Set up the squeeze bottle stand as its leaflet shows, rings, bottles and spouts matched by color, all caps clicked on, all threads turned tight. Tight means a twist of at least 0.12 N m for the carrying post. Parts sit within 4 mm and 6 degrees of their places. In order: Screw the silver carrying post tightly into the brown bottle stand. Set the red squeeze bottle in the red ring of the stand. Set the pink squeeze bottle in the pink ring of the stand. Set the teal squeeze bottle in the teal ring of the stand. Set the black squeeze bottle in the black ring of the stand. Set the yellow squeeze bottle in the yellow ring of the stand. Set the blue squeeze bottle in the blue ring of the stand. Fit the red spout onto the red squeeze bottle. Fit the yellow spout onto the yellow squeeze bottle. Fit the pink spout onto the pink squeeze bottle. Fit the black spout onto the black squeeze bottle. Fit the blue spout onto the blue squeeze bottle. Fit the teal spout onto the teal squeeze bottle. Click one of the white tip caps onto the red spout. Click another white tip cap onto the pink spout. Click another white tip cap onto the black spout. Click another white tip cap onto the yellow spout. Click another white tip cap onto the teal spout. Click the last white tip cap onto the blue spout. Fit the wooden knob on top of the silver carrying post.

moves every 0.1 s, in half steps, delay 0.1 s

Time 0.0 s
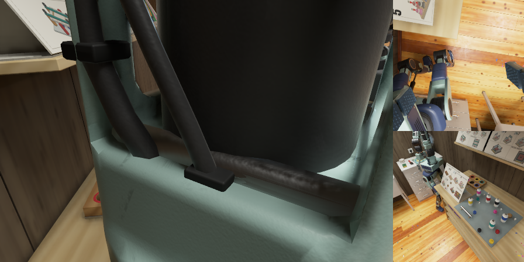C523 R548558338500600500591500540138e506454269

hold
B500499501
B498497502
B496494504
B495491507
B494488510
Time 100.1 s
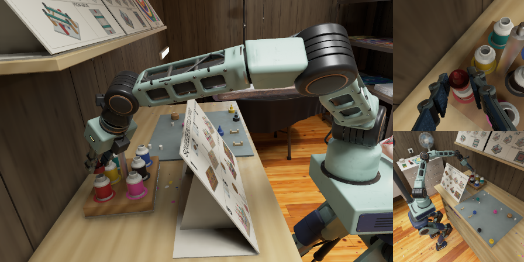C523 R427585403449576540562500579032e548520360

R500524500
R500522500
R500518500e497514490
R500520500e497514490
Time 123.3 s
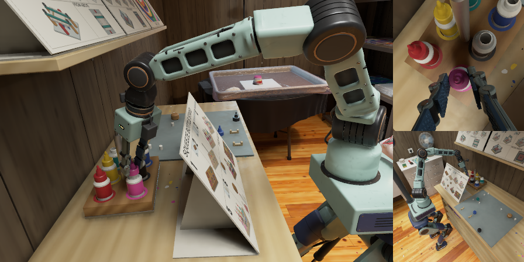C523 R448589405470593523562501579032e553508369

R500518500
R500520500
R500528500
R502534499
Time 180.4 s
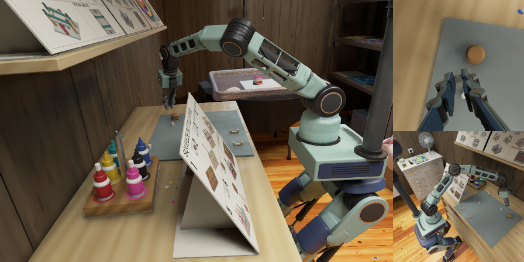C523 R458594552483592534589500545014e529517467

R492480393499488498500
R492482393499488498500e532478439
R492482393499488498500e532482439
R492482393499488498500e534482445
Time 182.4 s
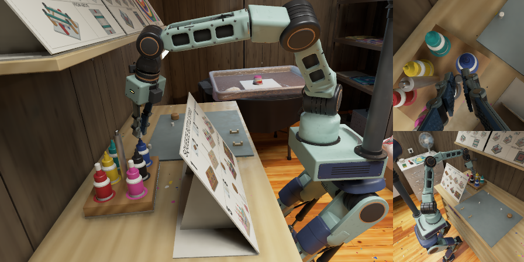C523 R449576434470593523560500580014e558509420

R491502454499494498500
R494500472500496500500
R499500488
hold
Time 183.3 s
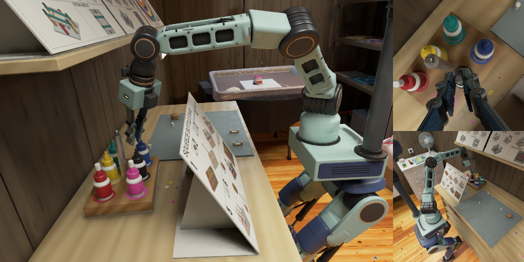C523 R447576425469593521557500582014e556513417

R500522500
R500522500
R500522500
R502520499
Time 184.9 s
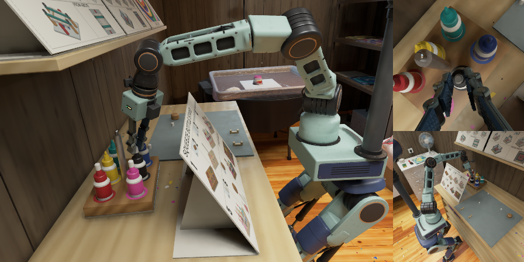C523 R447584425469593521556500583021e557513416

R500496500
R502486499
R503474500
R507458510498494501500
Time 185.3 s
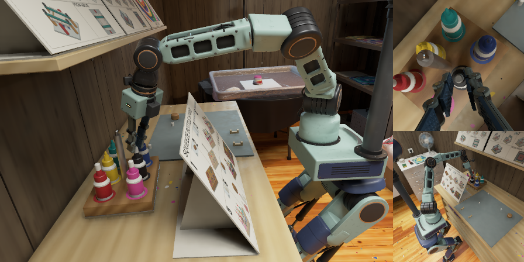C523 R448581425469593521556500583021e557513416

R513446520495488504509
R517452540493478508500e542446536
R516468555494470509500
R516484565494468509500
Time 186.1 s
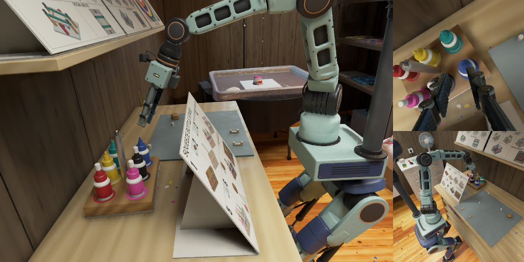C523 R454570446454589498520513597030e572492438

R511504564494466512500
R510508563494466512500
R507514560495468514500
R501524554495468516500
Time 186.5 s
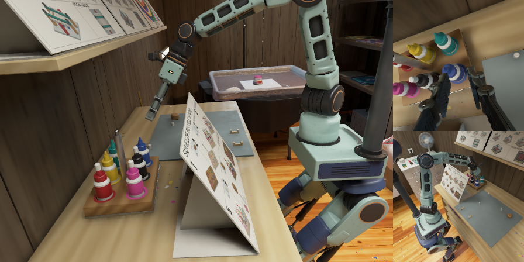C523 R456571460448583481494518598030e575486454

R497530552496468518500
R492536553496470518500
R490540550497470520500e445520524
R487542550497470522500e436526525
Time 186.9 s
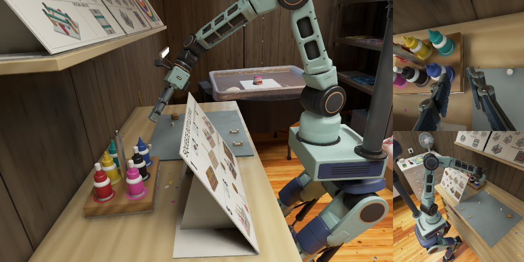C523 R455578471443575465469519593030e569487463

R488542547497470522500
R486544548497470522500
R488544547497472522500
R488546547497472522500
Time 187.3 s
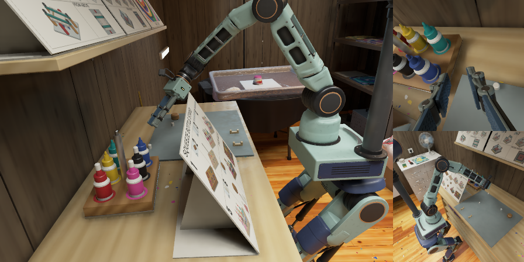C523 R452587482441564450446515583030e554494470

R488546547497472522500
R486544545496472521500
R490542543497474520500
R492536536498478517500
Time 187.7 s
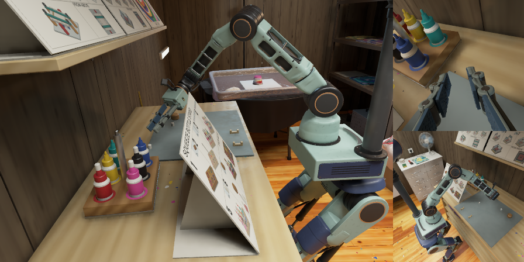C523 R450597492444553436428507569030e539507483

R493528528498482514500
R494518519497490510500
R497512512499494506500
hold
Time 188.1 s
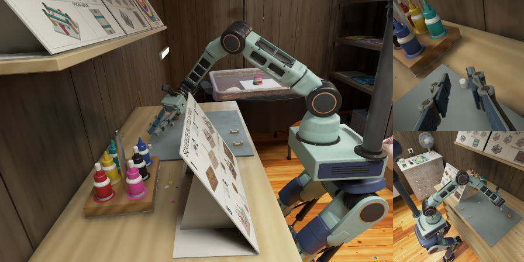C523 R448602498447546429420501560030e532519494

hold
hold
R495512494
R490524487
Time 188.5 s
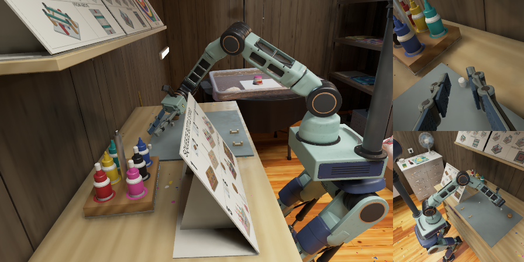C523 R448603498448546429419500559030e532520495

R486538481e483522490
R486544478
R487536482
R493522490
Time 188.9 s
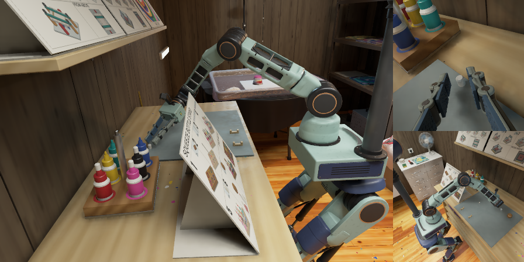C523 R445611494448546428419500559030e529524493

R496510495
hold
hold
R500500500500502500480
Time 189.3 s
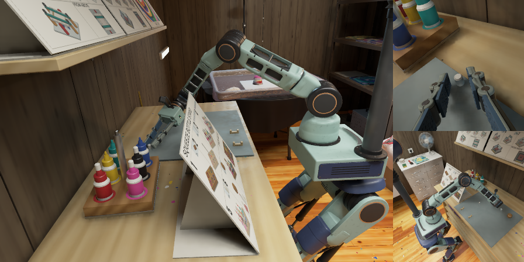C523 R444613493448546428419500559030e528526493

hold
hold
hold
hold
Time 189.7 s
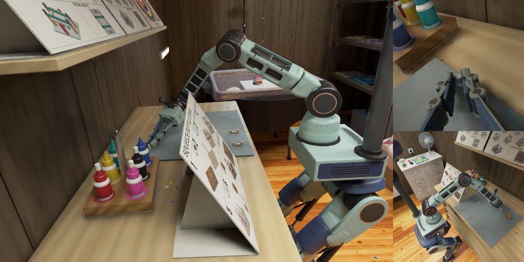C523 R444613493447546429420500560014e528525493

hold
R499486496500498500496
R497472490
R492452473501494502500
R486438455500490500500
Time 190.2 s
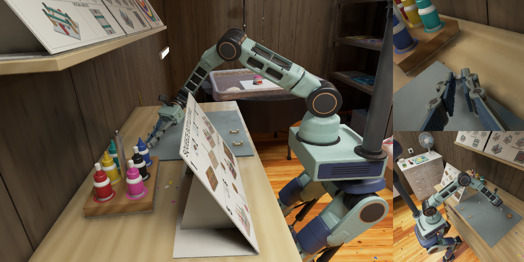C523 R444610492448546428419500559014e529524492

R480432437500486500500
R476434425500482500500e502484463
R473438418498480501500e497492462
R472444413498480501500
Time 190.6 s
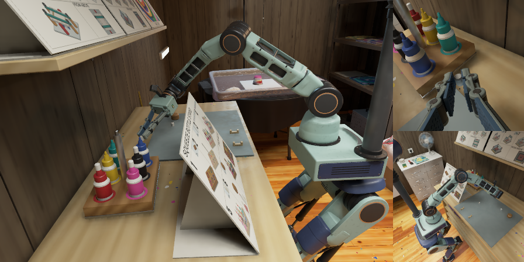C523 R440596479455547424414500550013e530518486

R471446412498480501500
R471448412498482501500
R470454410500480500500
R469460406501480502500
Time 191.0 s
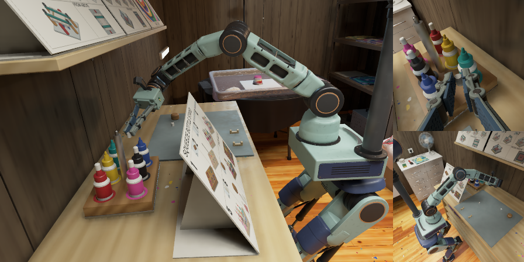C523 R434584460467546418407500537013e529519480

R467472407500480500500
R469480408498482501500
R476490421498484501500e472548476
R486496435500488500500
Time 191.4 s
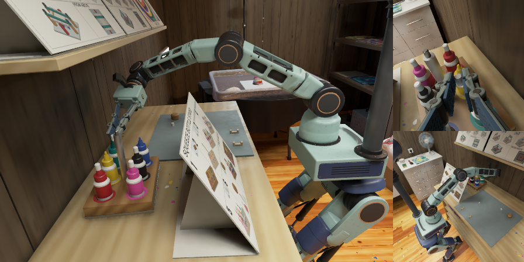C523 R427577439481547414402499522013e523527475

R494500455500492500500
R496498475498496501500
R498498491498498501500
hold
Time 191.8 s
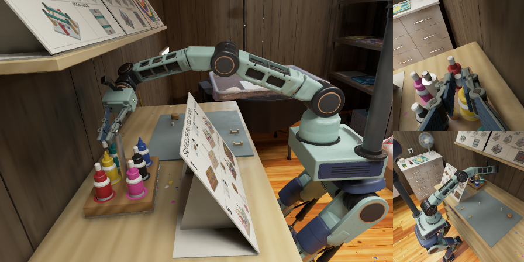C523 R425577429487547413401499515013e520533471

hold
hold
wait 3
R498500501
hold
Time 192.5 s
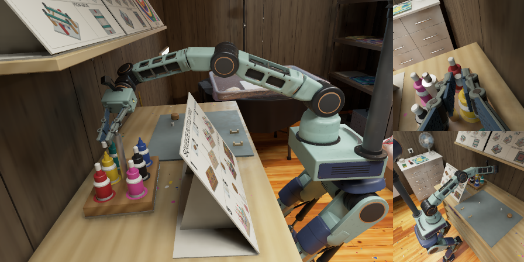C523 R425576428487547413401499514013e520533472

hold
hold
R499510498500500497490
R499520498
R497526500
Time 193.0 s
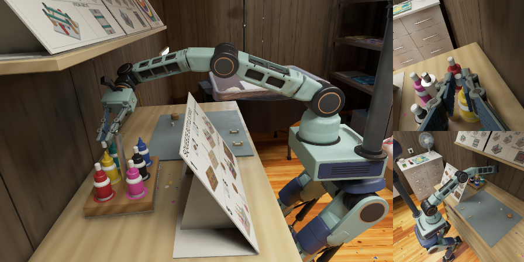C523 R425577428487547413401499514013e519534472

R498522501
R500520500
R502520499
R502522499502500499500
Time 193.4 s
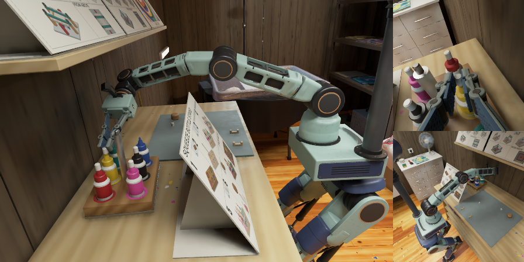C523 R424582428488547413401500514013e518536472

R501526502
R500536503
R498544501
R498544501
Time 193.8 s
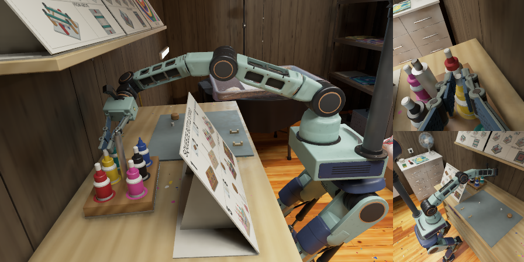C523 R425583428487545412401499514013e518537472

hold
hold
R500522500
R500504500508500494510
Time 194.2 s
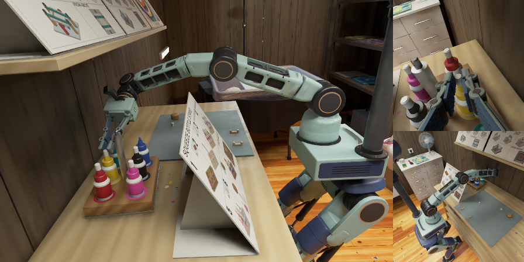C523 R425584428487544411401499514013e518537472

R499502498506500495508
R499500498
hold
R501496502
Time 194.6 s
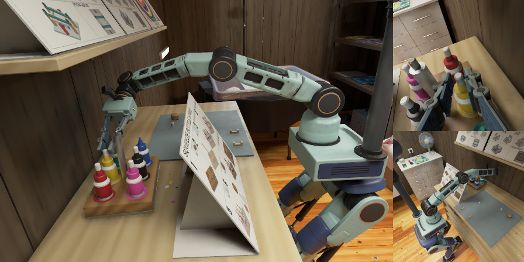C523 R425584428488547413401501514021e518537472

R501490512
R504482525500502500500
R507476550500506500500
R511472572503510498509
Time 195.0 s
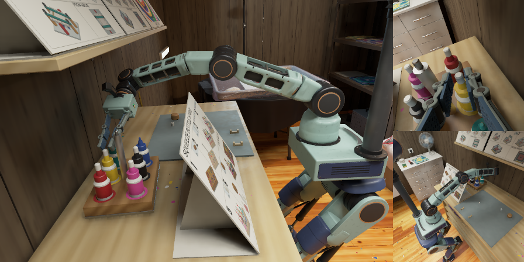C523 R425582430488548413401501515021e519535473

R520480593505518496500e528446514
R529494598506522495500
R535506599508526494500
R537516602508528494500
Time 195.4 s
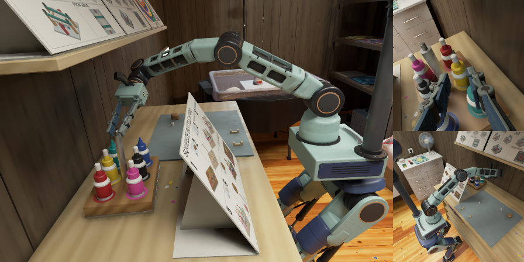C523 R429578450478551417404502527030e525524477

R539520601508526494500
R539522601510526493500e530464507
R537524600510528493500e528470504
R538524597508528491500
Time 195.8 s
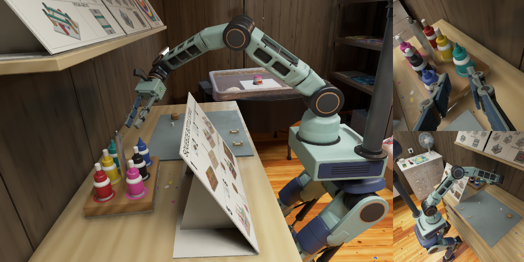C523 R437582472463556426412504547030e533513479

R537524600508528491500
R539524601510528493500
R540524600510528493500
R539524598508528491500e512490509
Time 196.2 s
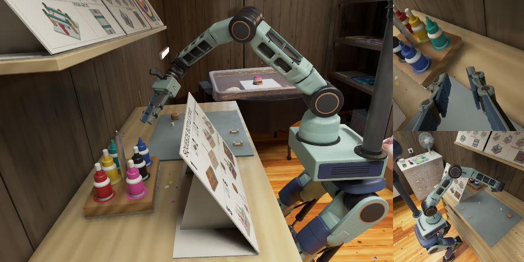C523 R446587494451563439425505566030e539508482

R539524598508528491500e507494510
R537526600510528493500e510494513
R537524600510528493500e508496514
R539524598510528493500e504500515
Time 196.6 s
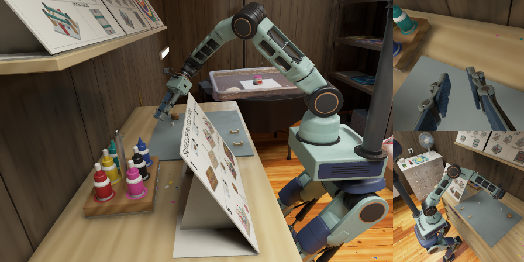C523 R454593516444569455441504581030e542506485

R539524598508528494500
R537522592508526494500
R531520582507522492500
R525516564505518494500
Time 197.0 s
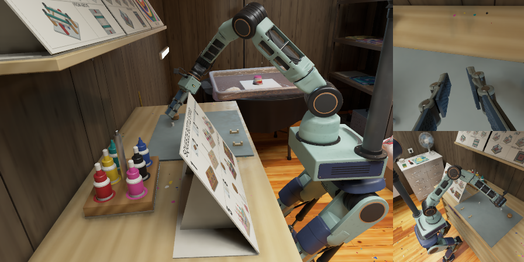C523 R463598538439574471459502591030e542506489

R518512544505514496500
R511506524503508498500
R503504510502504499500
R501502504
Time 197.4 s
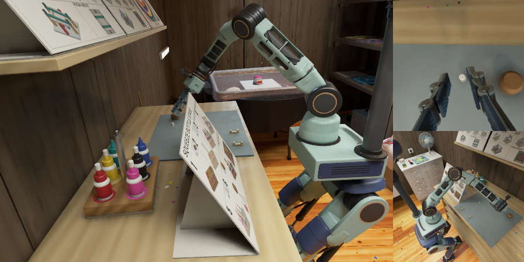C523 R467600548439576479469500595030e542507491

hold
hold
R495514496
R489528496e483516500
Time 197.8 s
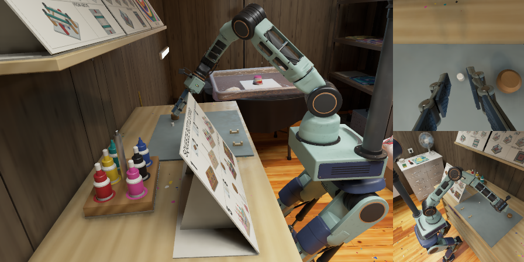C523 R467601549439577481470500595030e542507492

R484544495e477524502
R482550493500500503500e478526507
R485542494
R492526496
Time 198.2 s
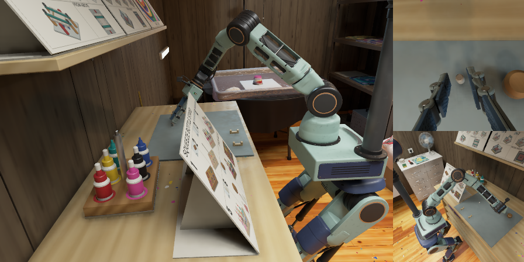C523 R464611547438576480469500595030e538512492

R497510500
hold
R500500500
R499500498500500500480
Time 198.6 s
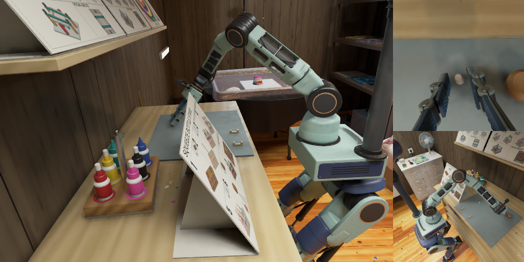C523 R463613547438576480470500595030e537513493

hold
R500500500
hold
hold
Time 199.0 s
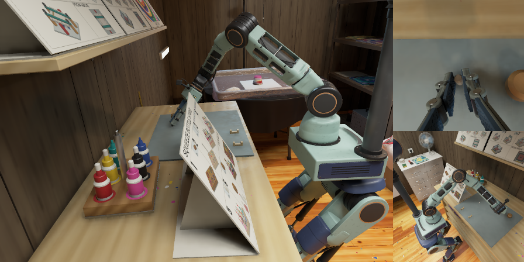C523 R463613547438576480470500595014e537513493

hold
R500500500500500500496
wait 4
R498488497
R496474488
R488458467
R479448446
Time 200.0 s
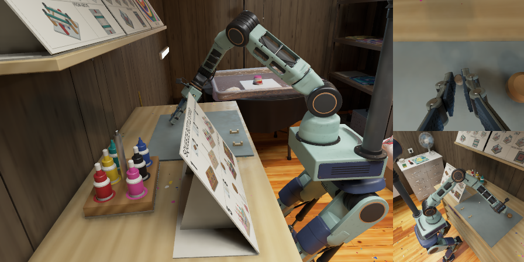C523 R462610546438576480470500595014e538512492

R471448424
R467456412
R465464406e520472440
R463468405e518478441
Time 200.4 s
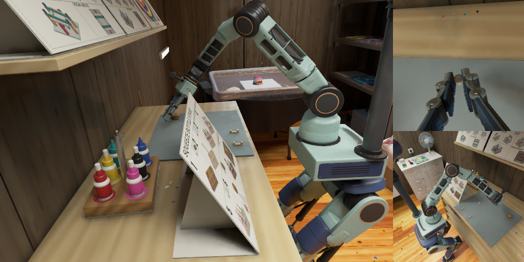C523 R456599530438576481470500595014e543504481

R462470403
R465472404
R464472402
R462474403
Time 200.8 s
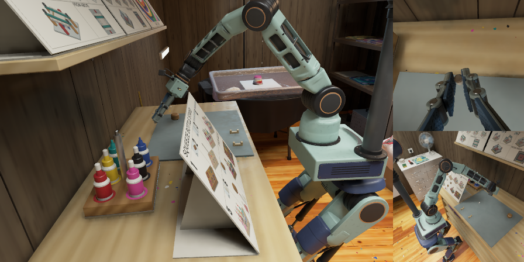C523 R449593509438576481470500595014e548499469

R462474403e512494453
R462474403
R462474403
R463474405
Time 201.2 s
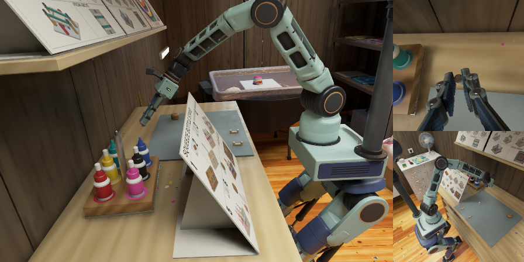C523 R440587487439576480470500595014e551497459

R465474404
R464474402e501510454
R462474403e497514452
R465480411e495516456
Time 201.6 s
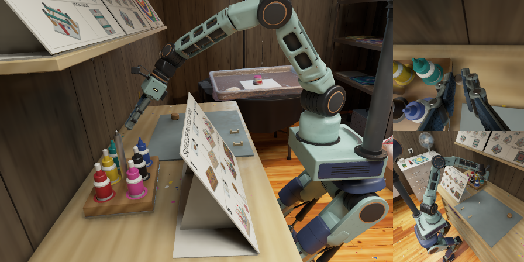C523 R432581466439576480470500595014e552498450

R471482424
R476486438
R485492456
R491496474
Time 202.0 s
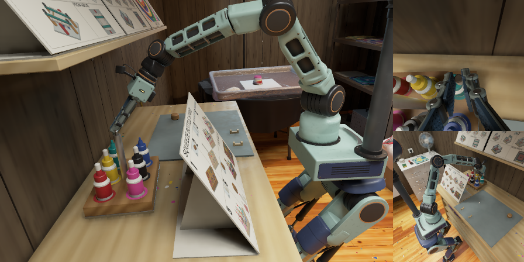C523 R426577449439576481470500595014e551501441

R496496488
hold
hold
R501510502500500500490
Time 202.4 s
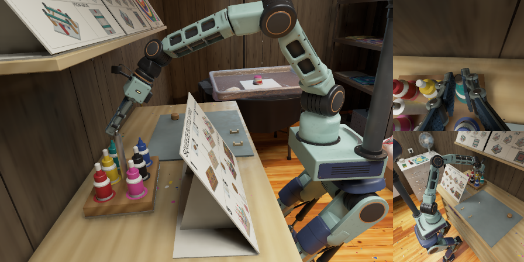C523 R425576445438576480470500595014e551502440

R501520502
R501524502
R501522502
R500520500
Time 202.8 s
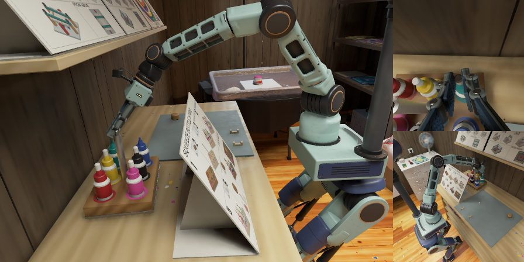C523 R425580445438576480470500595013e550502440

R500520500
R500522500
R501526502
R500534500
